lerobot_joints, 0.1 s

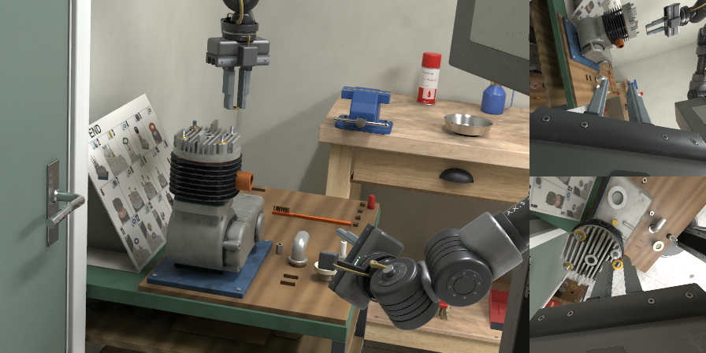R joints 106 20 -116 87 -70 17 -124, 577 -187 1158, -1 0 -100, -98 -20 0, 18. L joints 54 45 -97 64 3 67 -69, 536 225 1031, 1 -100 -9, -53 -8 84, 30. Torso joints 932. Base. Camera 1110 1360 1542, -35 -89 -31, -94 34 8
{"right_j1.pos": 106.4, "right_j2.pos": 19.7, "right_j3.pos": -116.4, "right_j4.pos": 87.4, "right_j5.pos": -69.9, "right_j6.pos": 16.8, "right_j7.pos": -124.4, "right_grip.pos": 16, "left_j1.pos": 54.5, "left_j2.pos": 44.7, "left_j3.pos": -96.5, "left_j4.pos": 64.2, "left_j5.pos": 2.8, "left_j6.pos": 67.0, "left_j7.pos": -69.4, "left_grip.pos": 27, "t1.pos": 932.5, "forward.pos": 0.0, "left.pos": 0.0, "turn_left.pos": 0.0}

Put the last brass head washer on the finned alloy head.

{"right_j1.pos": 105.7, "right_j2.pos": 18.5, "right_j3.pos": -116.7, "right_j4.pos": 85.7, "right_j5.pos": -69.4, "right_j6.pos": 16.7, "right_j7.pos": -125.5, "right_grip.pos": 11, "left_j1.pos": 54.5, "left_j2.pos": 44.7, "left_j3.pos": -96.5, "left_j4.pos": 64.3, "left_j5.pos": 2.8, "left_j6.pos": 66.9, "left_j7.pos": -69.4, "left_grip.pos": 27, "t1.pos": 932.5, "forward.pos": 0.0, "left.pos": 0.0, "turn_left.pos": 0.0}
